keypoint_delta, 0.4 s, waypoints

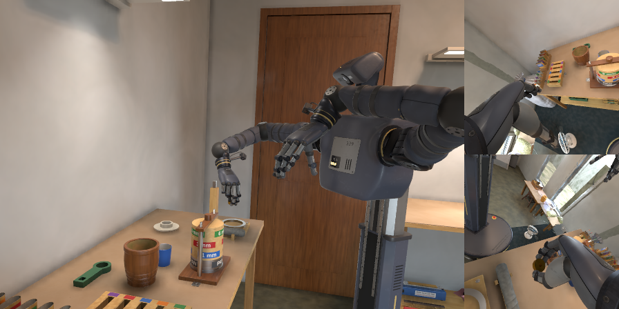R 15 352 1302, 0 100 1, 42 0 -91, 22, tips 15 27 124, 24 64 125, 6 64 126, -10 42 56, -22 42 51. L 174 145 853, 0 100 0, 91 0 42, 96, tips 15 12 123, 21 -106 124, 4 -106 125, -13 -107 122, -28 -104 102. Base. Camera 528, 1 12 99, 100 -4 0

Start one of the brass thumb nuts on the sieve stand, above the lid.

R458452363500501479502500516t501514497i499493498m501492497r500499501l500500500 L500500500500500500500500500 B500500500
